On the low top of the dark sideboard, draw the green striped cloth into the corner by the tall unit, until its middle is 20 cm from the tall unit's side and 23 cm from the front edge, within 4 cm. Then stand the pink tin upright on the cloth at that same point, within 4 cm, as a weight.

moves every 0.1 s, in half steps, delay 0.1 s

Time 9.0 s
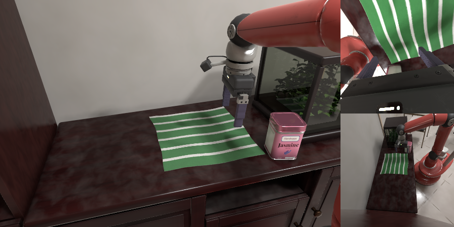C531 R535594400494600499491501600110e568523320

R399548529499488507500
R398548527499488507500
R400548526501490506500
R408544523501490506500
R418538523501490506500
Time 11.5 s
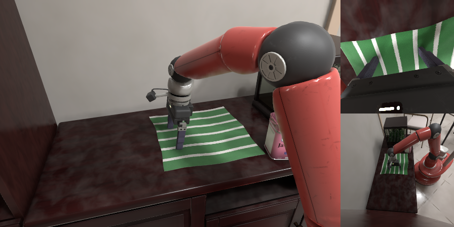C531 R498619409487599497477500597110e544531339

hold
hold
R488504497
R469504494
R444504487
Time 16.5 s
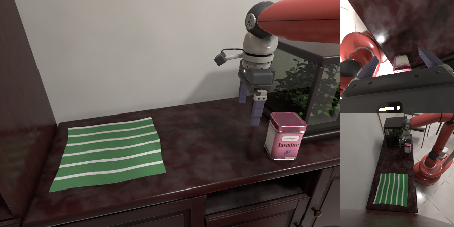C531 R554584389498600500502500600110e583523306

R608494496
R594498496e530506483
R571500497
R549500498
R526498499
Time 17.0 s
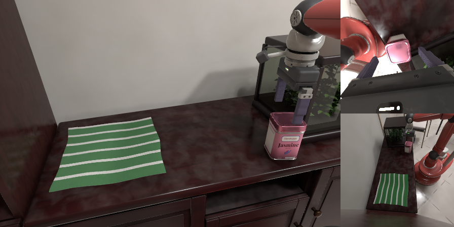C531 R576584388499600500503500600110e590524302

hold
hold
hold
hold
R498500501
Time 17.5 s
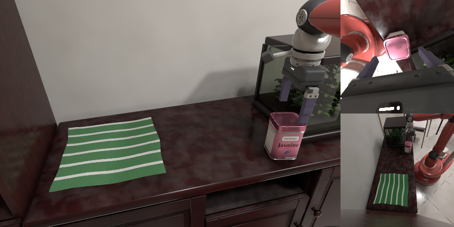C531 R577584388500600500503500600110e590524302

R496502502
hold
hold
hold
R500518500
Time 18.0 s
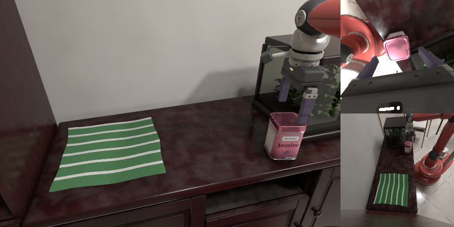C531 R577584388500600500503500600110e589524302

R498538501
R498554501
R498562501
R498558501
R498546501500500500460
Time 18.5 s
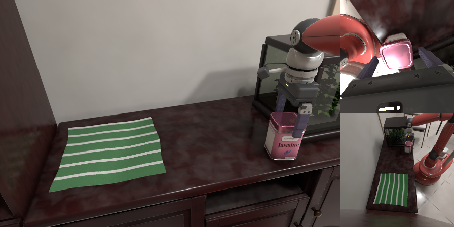C531 R576597388500600500503500600110e588524303

R500528500500500500460
R500512500500500500460
R500502500500500500460
R500500500500500500490
R500500500500500500490
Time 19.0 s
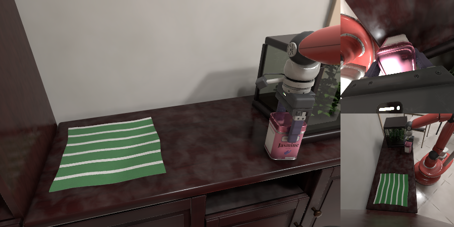C531 R576601388500600500503500600081e587524304

R500500500500500500490
hold
hold
hold
R494484501
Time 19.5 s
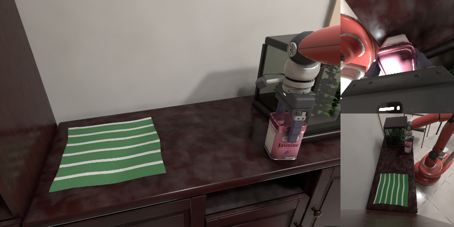C531 R576601388500600500503500600081e587524304

R487466501
R469444503
R448434506
R418448508
R397472510
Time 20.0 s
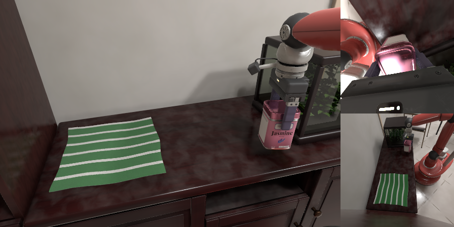C531 R566589389500600500503500600081e586524305

R385490511
R382496510
R384498510
R386498509
R386498509
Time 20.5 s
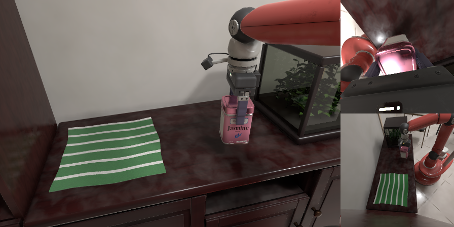C531 R535588392500600500503500600081e574523314

R387498511
R387498511
R387498511
R386496509
R388496508
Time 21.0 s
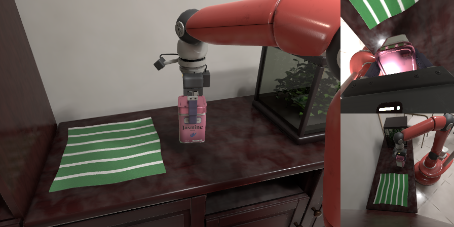C531 R505588394500600500503500600081e556525324

R388496510
R387498511
R387498511
R388498508
R386498509
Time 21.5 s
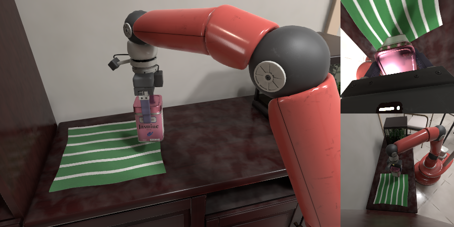C531 R475587397500600500503500600081e535534334

R388502510
R397514510
R412522508
R438526508
R462524504
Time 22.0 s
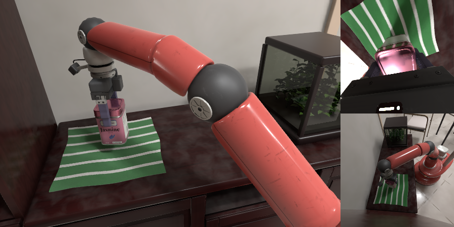C531 R450592399500600500503500600081e516549344

R485514500
R496502500
hold
hold
hold
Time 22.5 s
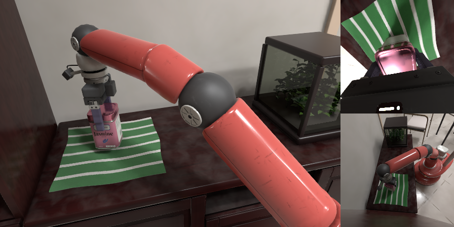C531 R447594399500600500503500600081e514551344

hold
R504496500
R506496499
hold
hold
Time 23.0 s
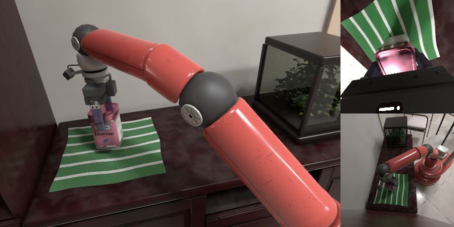C531 R448594399500600500503500600081e514551344

hold
R503510501
R503524501
R502530499
R502526499
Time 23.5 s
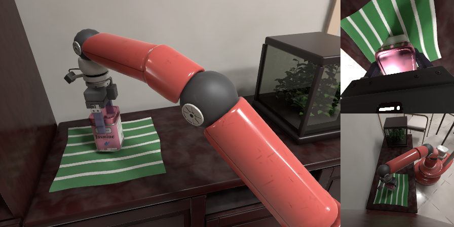C531 R448599399500600500503500600081e515550343

R502514499
R503504501
hold
hold
R503500501500502500529
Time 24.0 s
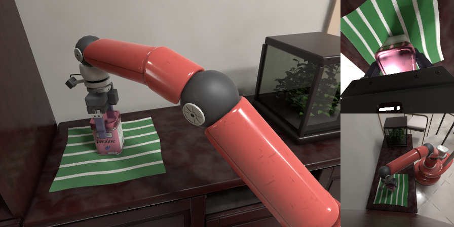C531 R448601399500600500503500600081e515550343

hold
R502498499
R502498499
hold
hold
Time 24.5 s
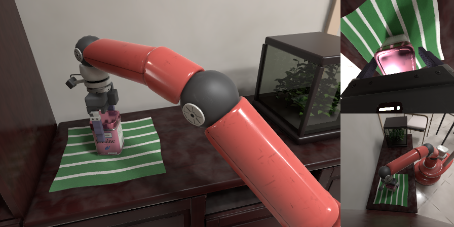C531 R448601399500600500504500600110e515550343

R503490501
R502478499
R502458499
R503436501
R515424494
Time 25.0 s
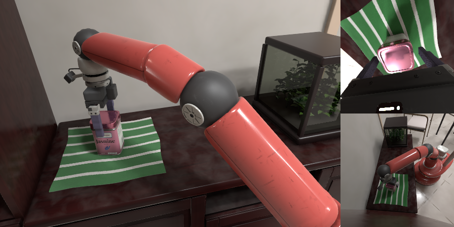C531 R448593399500600500504500600110e514551345

R535426476
R555432461
R570444452e559432441
R574456450e563436439
R569462452
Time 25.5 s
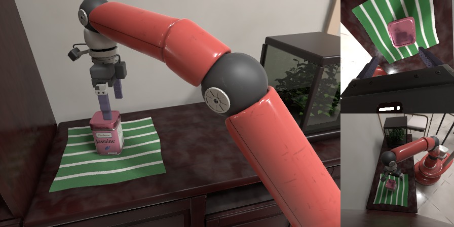C531 R462577389500600500504500600110e527538334

R556470462
R539478474
R524486485
hold
R504498498
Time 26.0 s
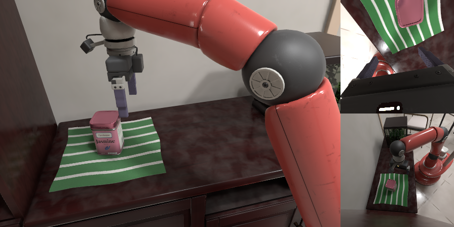C531 R471572383500600500504500600110e536532328

hold
hold
hold
hold
hold
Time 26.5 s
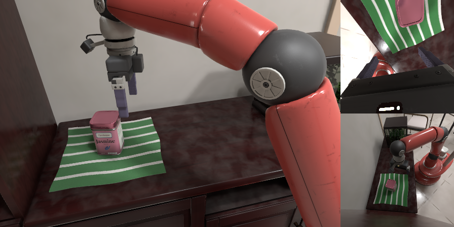C531 R470572383500600500504500600110e536532328

hold
hold
hold
hold
hold
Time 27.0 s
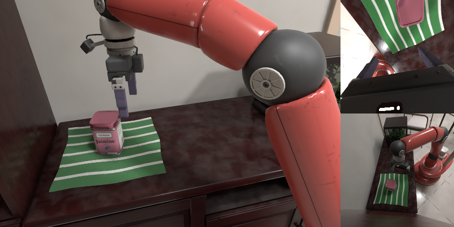C531 R470572383500600500504500600110e536532328

hold
hold
hold
hold
hold
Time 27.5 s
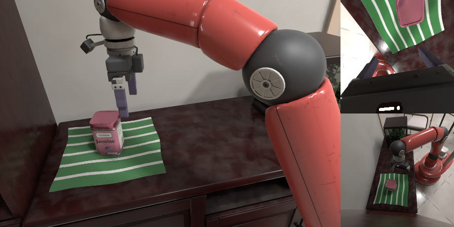C531 R470572383500600500504500600110e536532328

done
